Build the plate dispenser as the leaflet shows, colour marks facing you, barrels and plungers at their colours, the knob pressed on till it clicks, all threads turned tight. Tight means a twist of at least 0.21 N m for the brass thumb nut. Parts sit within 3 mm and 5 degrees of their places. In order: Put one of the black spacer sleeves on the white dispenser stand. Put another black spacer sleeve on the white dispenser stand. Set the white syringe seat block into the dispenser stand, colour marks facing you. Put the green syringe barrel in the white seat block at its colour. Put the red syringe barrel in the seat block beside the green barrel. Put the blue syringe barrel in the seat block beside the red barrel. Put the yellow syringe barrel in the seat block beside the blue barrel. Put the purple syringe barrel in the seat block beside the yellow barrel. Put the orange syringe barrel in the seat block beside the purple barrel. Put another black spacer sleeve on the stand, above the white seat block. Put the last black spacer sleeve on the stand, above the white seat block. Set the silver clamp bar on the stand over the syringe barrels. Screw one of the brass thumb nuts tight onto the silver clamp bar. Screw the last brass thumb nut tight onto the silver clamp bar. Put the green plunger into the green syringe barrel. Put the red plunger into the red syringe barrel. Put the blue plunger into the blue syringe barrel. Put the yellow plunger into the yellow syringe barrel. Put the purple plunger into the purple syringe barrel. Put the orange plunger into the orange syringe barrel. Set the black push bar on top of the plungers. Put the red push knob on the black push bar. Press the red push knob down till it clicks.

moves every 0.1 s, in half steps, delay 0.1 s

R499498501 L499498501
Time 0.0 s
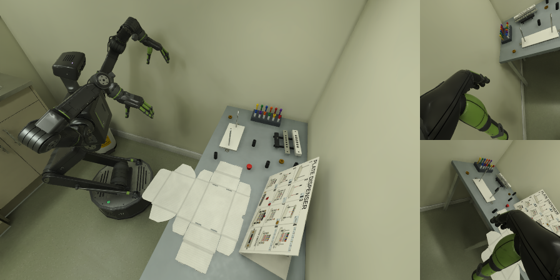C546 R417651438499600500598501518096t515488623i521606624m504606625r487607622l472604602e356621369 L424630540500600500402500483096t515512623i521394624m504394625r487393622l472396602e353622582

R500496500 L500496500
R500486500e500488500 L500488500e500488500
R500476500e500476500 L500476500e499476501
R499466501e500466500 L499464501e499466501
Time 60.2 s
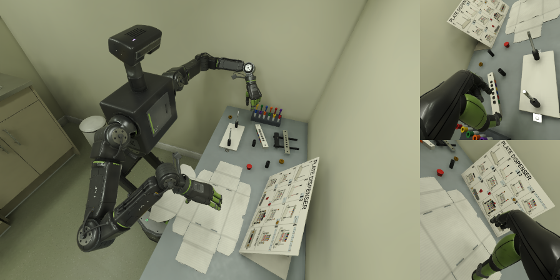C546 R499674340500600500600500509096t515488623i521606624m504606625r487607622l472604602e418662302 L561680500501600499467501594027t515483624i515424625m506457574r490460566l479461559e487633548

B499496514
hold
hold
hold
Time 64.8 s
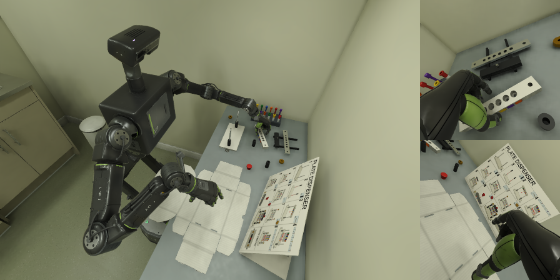C546 R500674341500600500599500510071t515488623i515605624m506543574r490540567l479539560e420662301 L587717472501599487400500492027t515483624i515424625m506457574r490460566l479461559e499671522

L499516501
L497508500i500505500
L497502500t500496500i500505500
R500498508t500511501i500483501 Lt500496500i500505500
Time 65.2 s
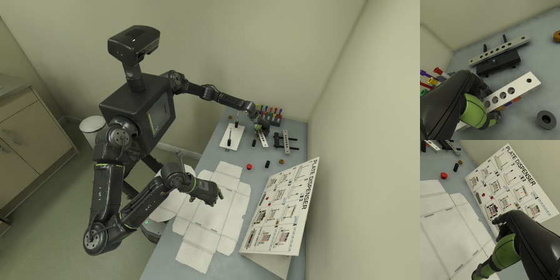C546 R500674341500600500599500510071t515488623i515605624m506543574r490540567l479539560e420662301 L587719472501599487400500492018t515477624i515430626m506457574r490460566l479461559e499672521

R504498522504502501500t500512501 Li500505500
R512498543510506501500t500513501i500485501 Lt500499500i500501500
R520498564514510499500t500512500i500487500 Lt500496499i500506498
R524498581517510499500t500513500i500488500 L499490501t500490498i501511497m500500497r500500497l500500497
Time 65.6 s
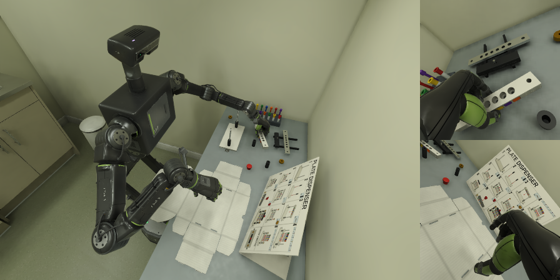C546 R504674352500600508600500505044t515504624i515583625m506543574r490540567l479539560e428666304 L587718472501599487400500492016t515476624i515432625m506457574r490460566l479461559e499672521

R527498592518510500500t500513500 L499474501t501486497i502515496
R528496598520512502500t500511500 L497450500500506500500m500500497r500500497l501500497
R528496598520514499500t500503500i500496500m500500499r500501499 L493428499500512500500t501485496m500500497r500500497l501499498e509466519
R528498595521514498500t500501500i500499500m500501500 L486412498500514500500m500500497r500500497l501499498e510460525
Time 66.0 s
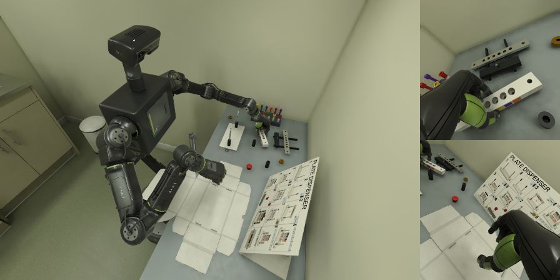C546 R510674371500598521600500497029t515516624i515576625m506543574r490540567l479539560e445673315 L587709472501599487400500496015t515476624i516434625m506456571r490460562l479460556e500668524

R526498596521512498500t500501500i500498500r500500499 L474408496500516500500m500500497l500500498
R526500596521512498500t500507499i500493499m500500499r500500498l500500499 L456414495500518500500m500500497r500500497l500500498
R526498594520512496500t500502500i500498500m500499500r499500500l500501500 L438424498500518500500
R526498594520512496500i500502500m500500501r500500501l500501500 L421438498500518500500m500500497r500499497l500499498
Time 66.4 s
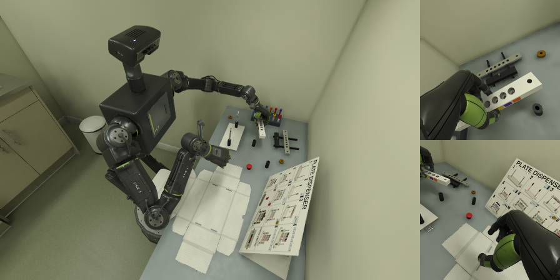C546 R517674396505592538599500486024t515519624i516572625m506543574r490540565l479539559e458680330 L576690472499599488401501511015t515475624i516433625m507456567r490460559l479460553e498659532

R526498596520512496500m500500501r500500501l500500501 L408450500500520500500
R526500596520512496500e538500553 L404458502499520501500m500500497l500499498
R526498594521512495500e541478529 L404460502499518501500
R527498592519512493500e544472526 L407464502500518500500t502486497m500499498r499499499l500499499
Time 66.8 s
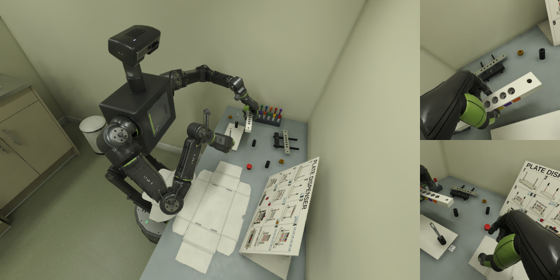C546 R523674419512585551597500477027t515517624i516576625m506543574r490540566l479539560e467680342 L555681473498599488403501525015t515475624i516433625m507456563r490459557l478459551e488645544

R527500592519512493500e538488548 L412472499500518500500
R526500591519512493500e525506568 L426482498499514501500
R521498584518512495500e515512573 L450498498497508503500m500499500r500498499
R518498570515510495500e514504556 L473504500499504501500
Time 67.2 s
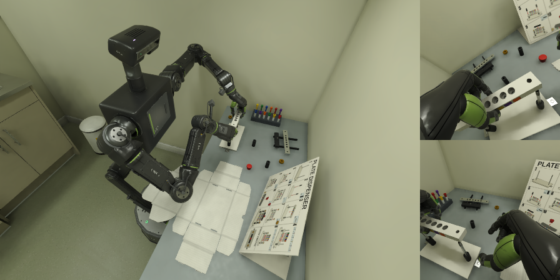C546 R528673437519578559595500469027t515517624i515576625m506543574r490540566l479539560e473679356 L542679472497599488406501533015t516475624i516433625m507455563r490458556l478458551e479616549

R514500550511508494500e517490529
R507498528e515486511
Re507492504
hold
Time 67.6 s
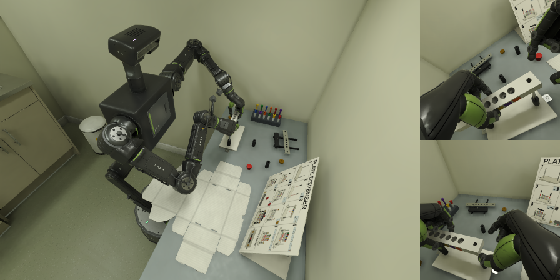C546 R531674445523575562594500466027t515517624i515576625m506543574r490540566l479539560e476677359 L541679473497599488406501534016t516475624i516433625m507455563r490457556l478458551e479614549

hold
L496496499500502500500
hold
L499498499500500500500
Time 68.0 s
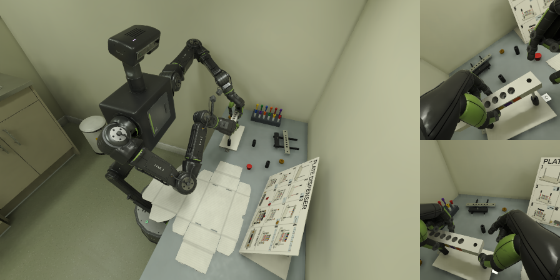C546 R531673444523575562594500466027t515517624i515576625m506543574r490540566l479539560e476677359 L541679473496599488406501535016t516475624i516433625m507455563r490457556l478458551e479613549

R499502504
R498510511501498499500e504496501 L497496497501500499500
R500518518e508488497 L497494497
R504522520e513482498
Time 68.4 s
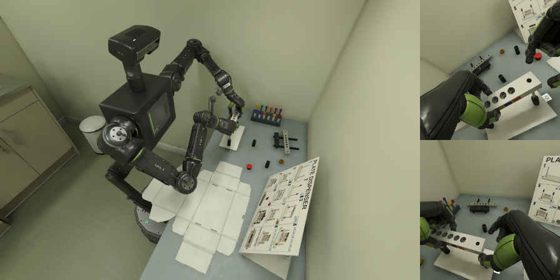C546 R531677448523574563594499467027t515517624i515576625m506543574r490540566l479539560e477676359 L541679473497599488406501535016t516475624i516433625m507455563r490457556l478458551e479614549

R505520518t500506500i499496500e514482499
R502514513e511486499
R500506506t500506500i500496500e508490500
Rt500505500i500496500
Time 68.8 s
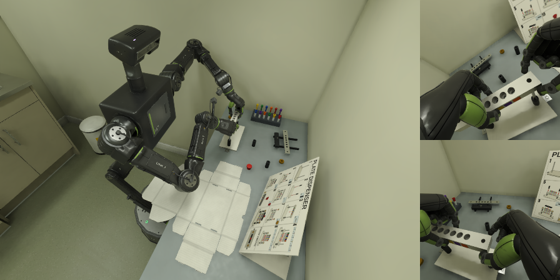C546 R532680450522574563594499467020t515523624i515572625m506543574r490540566l479539560e479673359 L541679473497599488406501535016t516475624i516433625m507455563r490457556l478458551e479614549

Rt500504500i500496500
Rt500504500i500496500
Rt500501500i500496500
Rt500502500i500498500
Rt501508498i501493499m500500498r500500498l500500498
Rt501514496i501489497m500500497r500500497l501500497
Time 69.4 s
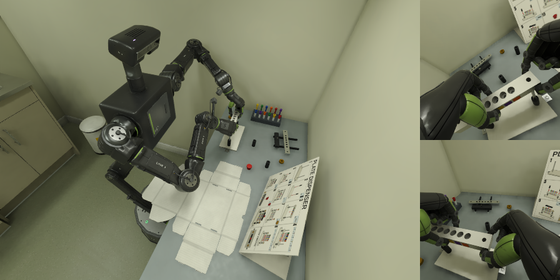C546 R532680450522574563594499467016t515525625i515569625m506543574r490540566l479539560e479673359 L541679473497599488406501535016t516475624i516433625m507455563r490457556l478458551e479614549

Rt501515496i502487497m500500497
Rt501515496i502485496m500500497r500500497l501501497
Rm500500497r500500497
Rm500500497l500500498
R496498499m500500497r500500497l500500498
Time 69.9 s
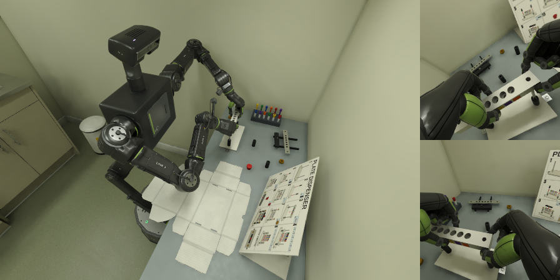C546 R532680450523574563594499467014t515527624i516569625m506543569r490540562l479540556e479673359 L541679473497599488406501535016t516475624i516433625m507455563r490457556l478458551e479614549

R494502500501504499500e501498501 L499500499501504499500
R492504500501506499500m500500497r500500497l500501498e504494501 L499502499501506499500
R494506500501504499500e506492500 L497504497501506499500
R496506499m500500497r500501498l500501498e506490497 L497504497
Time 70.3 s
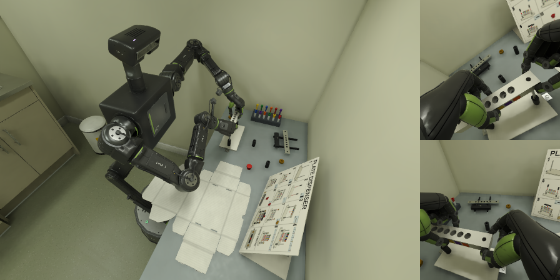C546 R531681450525574563593499464014t515527624i515569625m506543566r490540559l479540553e480672358 L541680473497599489407501537016t516475624i516433625m507455563r490457556l478458551e479614549

R497508497e503494497 L499506499t499486496
R499508499 L499508499
Rm500501499r499501499l500501499
hold
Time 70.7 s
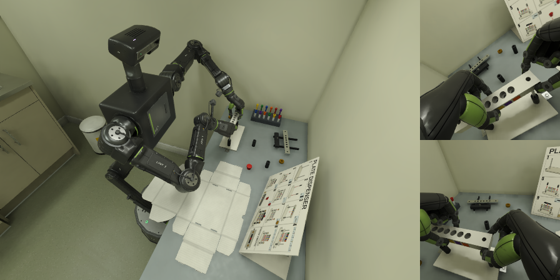C546 R531683451525573563593499464014t515527624i515569625m506544564r490541557l478541552e480672358 L541682473497599489408501538016t516475624i516433625m507455563r490457556l478458551e479616549

R496498499
Rm500501499r500502499
hold
hold
R497498497
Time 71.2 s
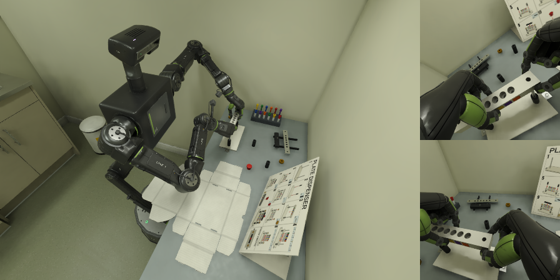C546 R531683450525573563593499464015t515527624i515569625m506545562r490543556l478542551e480672358 L541682473497599489407501538016t516475624i516433625m507455563r490457556l478458551e479616549

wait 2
R497508497 L496508499
R497520497 L496518499
R497522497 L499522499
R497518497 L499518499
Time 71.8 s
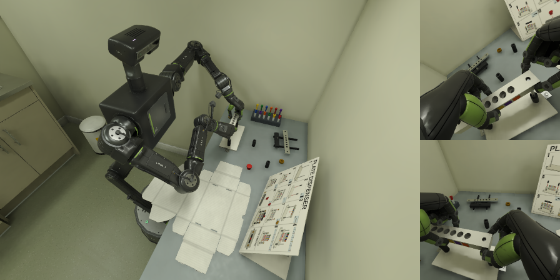C546 R531686450525574563593499464015t515527624i515569625m506545562r490543556l478542551e478674357 L541685472497599489408502538016t516475624i516433625m507455563r490457556l478458551e480618550

L497508500
R497506497 L497504500
R499506499
hold
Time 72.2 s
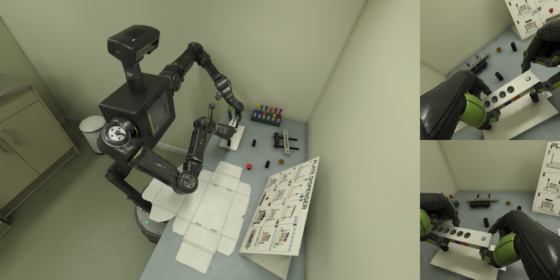C546 R531687450526573563593498464015t517527624i516569625m506545562r490543556l478542551e478674357 L541686472498599489408502538016t516475624i516433625m507455563r490457556l478458551e480619550

hold
R500502500 L500500500
R500498500 L500496500
R500498500 L499496501
R497498500
L496498499
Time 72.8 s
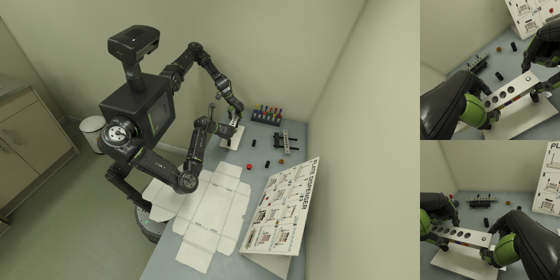C546 R531687451525574563593499464015t516527624i516569625m506545562r490543556l478542551e478674357 L541686473497599489407501538016t516475624i516433625m507455563r490457556l478458551e480618550

R494496497
L496494496
R496498496
R498498496 L498496496
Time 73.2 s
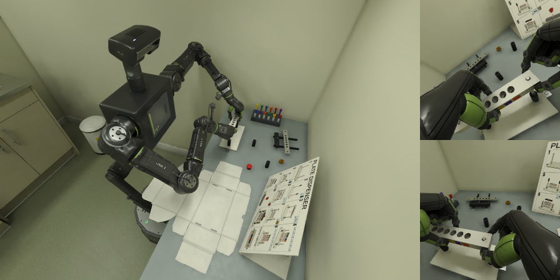C546 R531687450525574563593499464015t515527624i516569625m506545562r490543556l478542551e478674357 L541686472497599489407502538016t516475624i516433625m507455563r490457556l478458551e480618550

L500498497
R499500499 L499502499
R499504499 L497504500
hold
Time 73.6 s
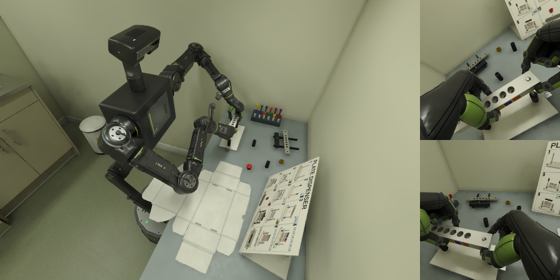C546 R531688450525574563593499464015t515527624i515569625m506545562r490543556l478542551e477675357 L541686472497599489408502538016t516475624i516433625m507455563r490457556l478458551e480619550

hold
hold
R496498499
R496500499 L499498499
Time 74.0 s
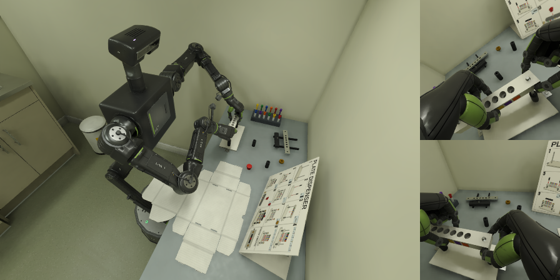C546 R531688450525573563593499464015t515527624i515569625m506545562r490543556l478542551e477675357 L541687472497599489407501538016t516475624i516433625m507455563r490457556l478458551e480619550

R497512497e500500500 L499510499
R497526497e496506499 L497526500
R499542499e487514499 L497540500
R499550499e483520501 L499548499
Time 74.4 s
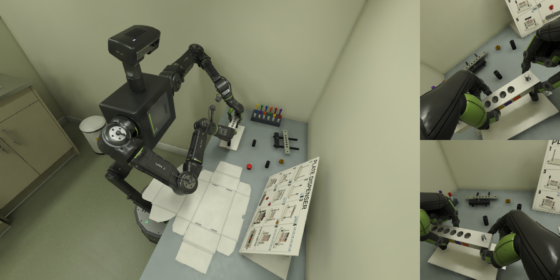C546 R531692450525574563593499464015t516527624i516569625m506545562r490543556l478542551e476676356 L541692473497599489407501538016t516475624i516433625m507455563r490457556l478458551e481623550

R497548497e484518499 L499546499
R497540497 L497538500
R497526497 L499524499
R497516497 L497516497
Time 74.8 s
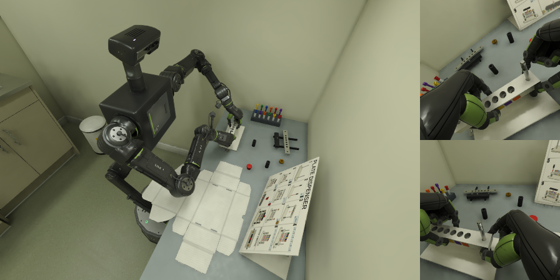C546 R531703450525573563593499464015t516527624i515569625m506545562r490543556l478542551e473680356 L541702473497599489407501538016t516475624i516433625m507455563r490457556l478458551e482631549

R497510497 L497508500
R497508497 L497506500
hold
L499498499
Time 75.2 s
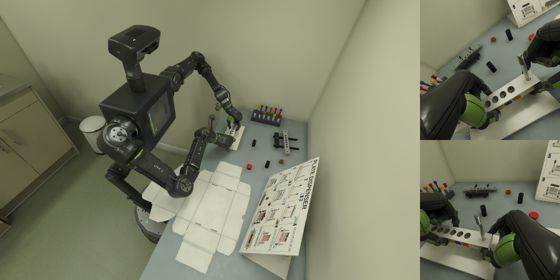C546 R531705450525573563593499464015t516527624i516569625m506545562r490543556l478542551e472681356 L541704473497599489407502538016t516475624i516433625m507455563r490457556l478458551e482632549

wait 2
Rt500510498i501489498 Lt499490498i501511497
R499498499t500504499i500496499 Lt499497499i500504499
R499496499t500499500i500501500 L497496500t500501500i500499500
R497494497t500497500i500503500 L497492500t500503500i500497500
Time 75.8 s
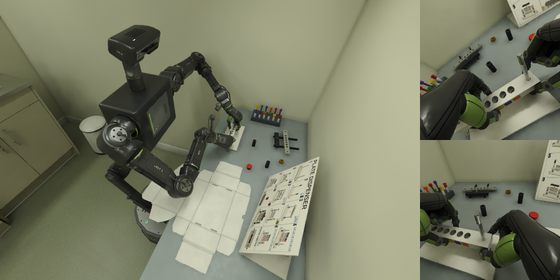C546 R531705450525573563593499464016t516526624i515569625m506545562r490543556l478542551e472681356 L541704473497599489407502538017t516476624i515432625m507455563r490457556l478458551e482632549

R492482488t500495500i500505500 L499480501t500505500i501495500
R487470475500500500500t499491500i500508500m500499505r500498504l501498502 L500466500t499508500i500491500m500501505r500502504l501502502
R483458463496498502500t499493500i499505500m500498507r500499503l500499503e508478467 L500454500500498500500t499505500i500493500m500502507l500501502
R480450447492496503500m500498508r500498507l501498505e512466454 L504452504500494500500t499495501i499504500m500501511r500503510l501503508
